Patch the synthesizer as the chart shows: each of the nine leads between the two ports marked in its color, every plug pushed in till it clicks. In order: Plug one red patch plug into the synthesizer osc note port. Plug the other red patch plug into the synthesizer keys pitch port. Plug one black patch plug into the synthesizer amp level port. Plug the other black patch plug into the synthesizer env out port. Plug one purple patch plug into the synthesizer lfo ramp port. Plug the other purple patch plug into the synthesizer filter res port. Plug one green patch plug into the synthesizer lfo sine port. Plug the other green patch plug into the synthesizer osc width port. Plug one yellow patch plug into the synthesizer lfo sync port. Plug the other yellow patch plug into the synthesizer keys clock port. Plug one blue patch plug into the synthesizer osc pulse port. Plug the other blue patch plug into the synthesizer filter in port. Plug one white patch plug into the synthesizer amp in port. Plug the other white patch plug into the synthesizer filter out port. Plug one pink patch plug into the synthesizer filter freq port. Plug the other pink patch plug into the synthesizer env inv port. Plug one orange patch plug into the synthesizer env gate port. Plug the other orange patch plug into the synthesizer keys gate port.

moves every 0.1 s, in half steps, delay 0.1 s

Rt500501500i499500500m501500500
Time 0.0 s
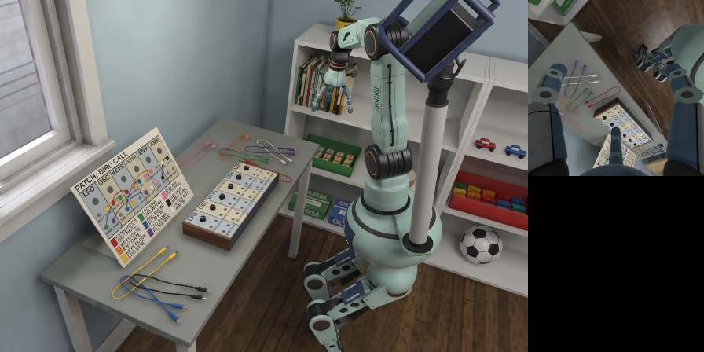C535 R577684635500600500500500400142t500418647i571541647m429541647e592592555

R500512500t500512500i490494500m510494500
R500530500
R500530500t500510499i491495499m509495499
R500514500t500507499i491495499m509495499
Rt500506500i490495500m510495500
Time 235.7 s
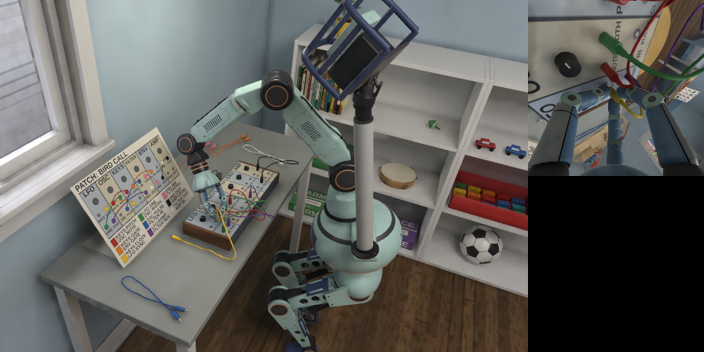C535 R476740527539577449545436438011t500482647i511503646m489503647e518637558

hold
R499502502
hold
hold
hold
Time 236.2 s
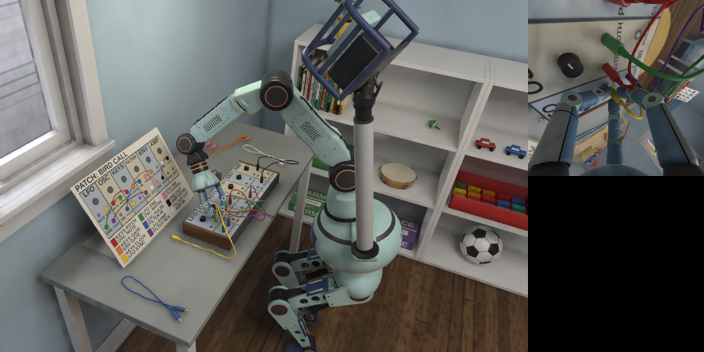C535 R475740528540577449545436438011t500483647i511503646m489503647e518638558

hold
R499504502
hold
R497506501
R497508501
R499508502
R499508502
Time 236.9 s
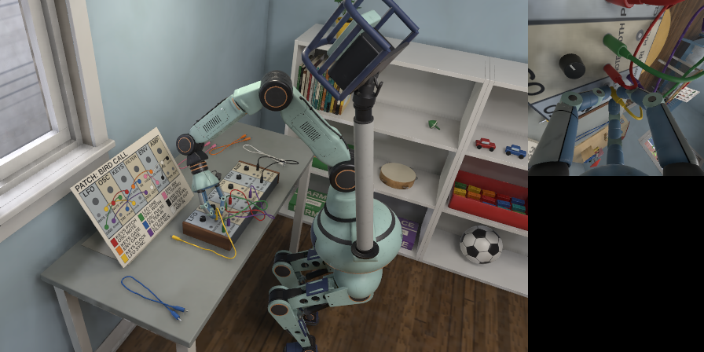C535 R475740528540577449545436438010t500483647i511503646m489503647e518638558

hold
hold
hold
hold
hold
R500502500507500505500t500497500i507508500m492508500
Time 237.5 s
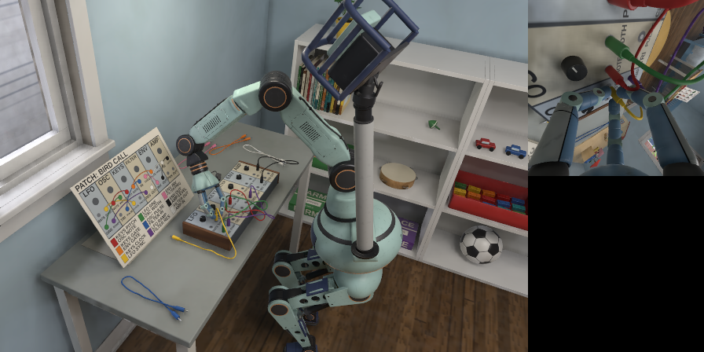C535 R475741528540576449545436438010t500483647i511503646m489503647e517638558

R501502498515500511500i509509500m491510500
R504498495528500521500t500497500i509510500m491510499
R505492493539500530500i505504500m496504500
R506490492545500537500i500499500m500499500
R506492492547500538500
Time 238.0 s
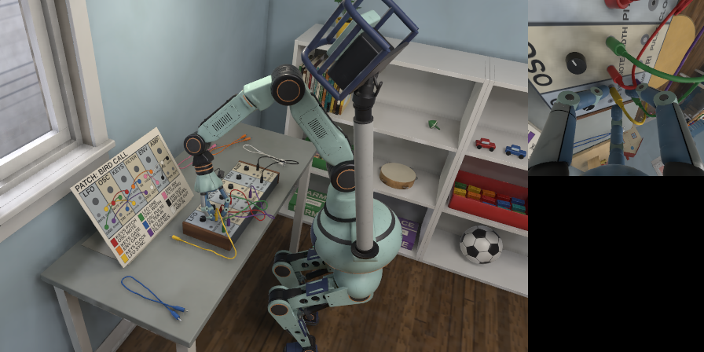C535 R475741528524592469554461426028t500480647i520513646m481513646e526631554

R505494493540498533500
R503496493532498527500
R501498494521500518500
R502498496511500509500
R500498500505500504500
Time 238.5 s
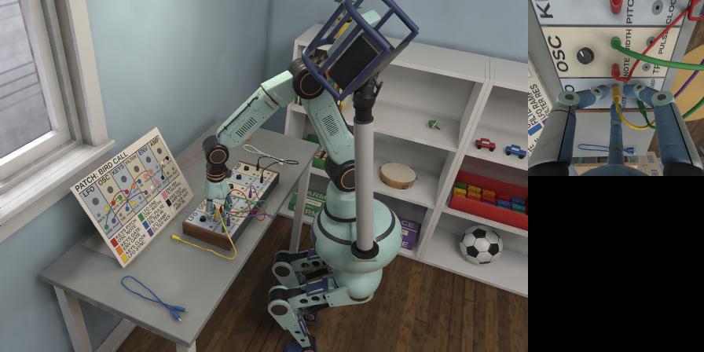C535 R475740527501600498560498420025t500480647i518510646m482511646e538623549

R500500500502500501500
hold
hold
R499502502t500505500i497498501m503498501
R501502503
Rt500505500i496498500m504497500
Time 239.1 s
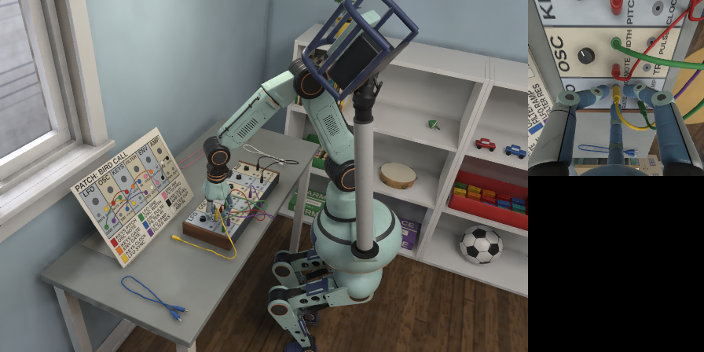C535 R475740527500600500560500420024t500481647i518510646m482510646e539623549

Rt500505500i495497500m505497500
R500502500t500505500i495497500m505497500
Rt500505500i495497500m505497500
Rt500501500i495497500m505497500
Rt500502499i497499499m502499499
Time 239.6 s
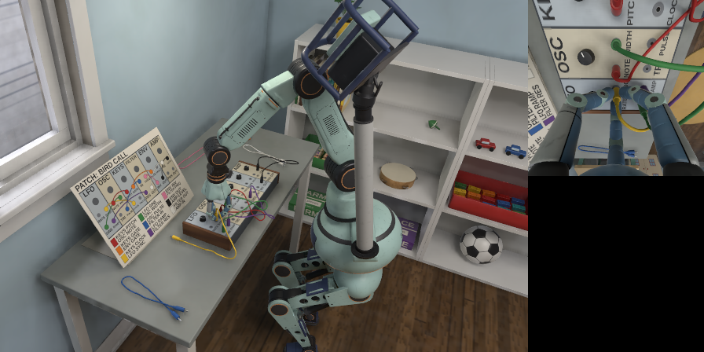C535 R476741527500600500560500420010t500488647i512507647m488507647e539623549

R500506500t500510495i487493492m513493492
R499510502t500519489i477487483m523487483
R499514502t500524485i471484477m528484477
R499518502t500522486i472484478
R499518502
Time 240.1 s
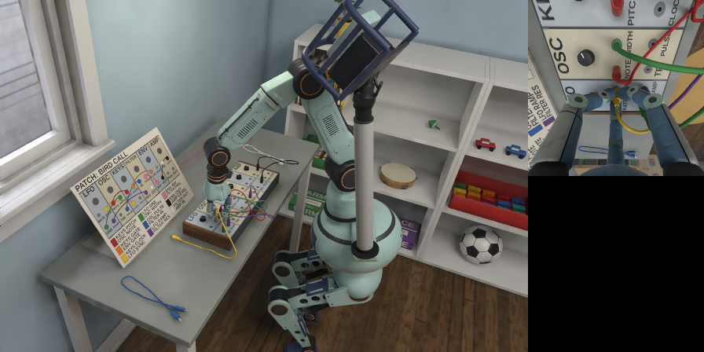C535 R475741527500600500560500420005t500490646i510506646m490505646e538623549

R501520503m527485479
hold
hold
R500508500
R500504500
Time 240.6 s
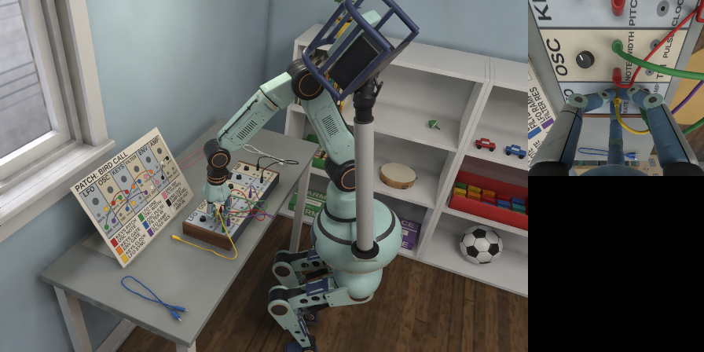C535 R475743528500600500560500420005t500491646i510505646m490505646e537623549

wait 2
R500502500t500511494i485491491m515492491
R500498500t500501500i499500500m501500500
R500490500t500498500i502501500m498501500
R500476500t500496500i503502500m497502500
R500456500
R500444500
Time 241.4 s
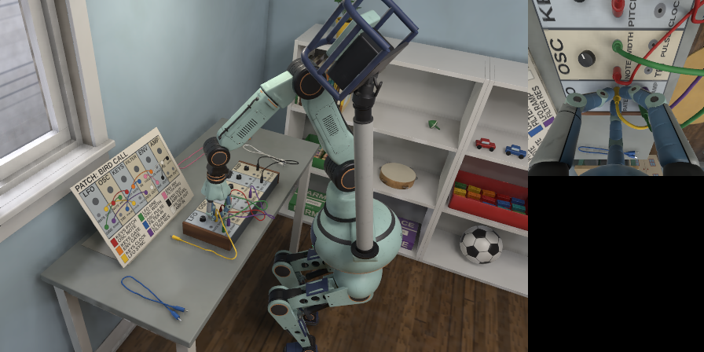C535 R475741528500600500560500420010t500488646i512507647m488506647e539622549

R495446498t500498500i501501500m499501500
R490452493500502500500t500498500m499501500
R481442488500512500500t500498500m499501500
R471430481499524497500
R453430468499538497500
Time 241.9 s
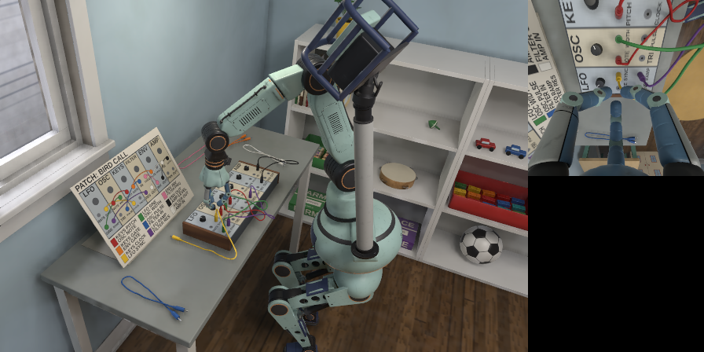C535 R474727527500600500559500419015t500485646i514508647m486508646e545620551

R433442458498548499500
R418462447498556499500
R412482442496562498500t500499500
R408502440496564500500
R411522444497564501500
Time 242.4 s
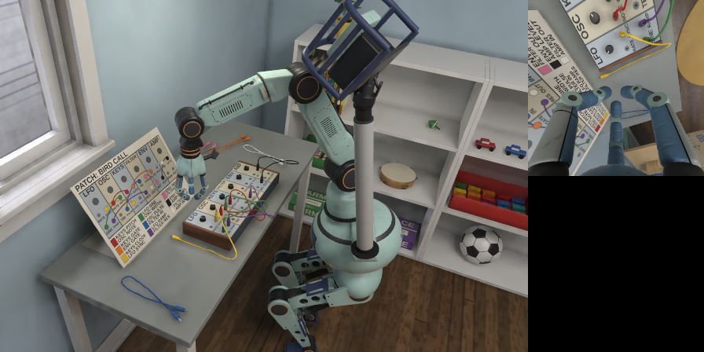C535 R455711515501600498514498401017t500484646i514508647m486508646e533626545

R421548450497562501500
R435572459497560503500
R456584472497550503500
R477584483497538503500
R489572491497528503500
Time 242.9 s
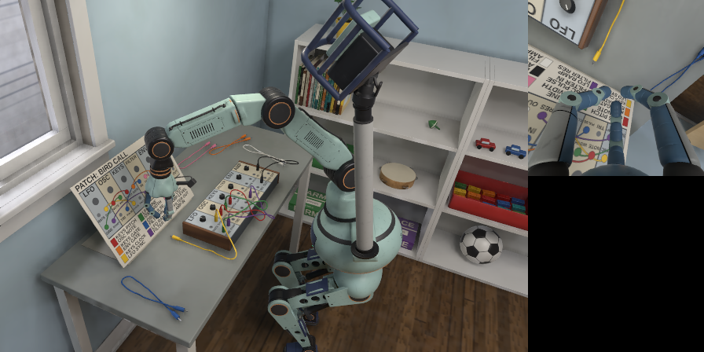C535 R436725503499600497461496408017t500483646i514508647m486508647e515643536

R493556495499518502500
R496538498499508502500
R498524499
R500514500
R498508499
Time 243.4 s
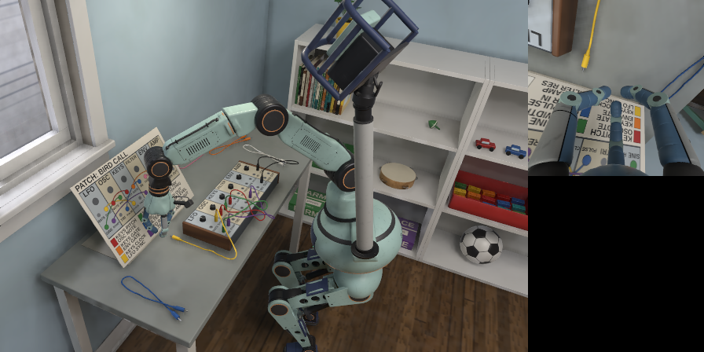C535 R434738502497600496448495415017t500483646i514508647m486508647e512647535

hold
hold
hold
Rt500482501i487492495m513492495
Rt500475504
Rt500469503
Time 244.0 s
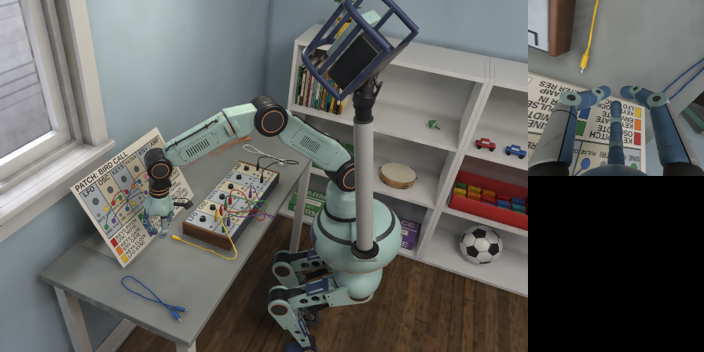C535 R434739501497600496448495415017t500482646i514508647m486508646e512648535

Rt500470500
Rt500475499
Rt500483499
Rt500489499
Rt500490499
